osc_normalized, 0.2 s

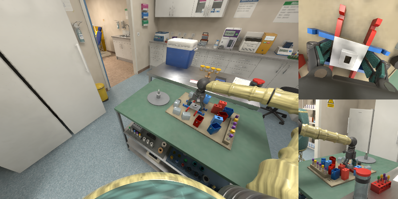R 668 -531 23, -1 -1 -100, 81 59 -1, 96. Base. Head -12 40. Camera 134 -18 631, 75 -15 -64, -20 -98 0

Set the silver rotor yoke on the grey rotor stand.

[0.000, 0.000, 0.000, 0.001, 0.000, 0.007, -0.71, 0.000, 0.000, 0.000, 0.000, 0.000]
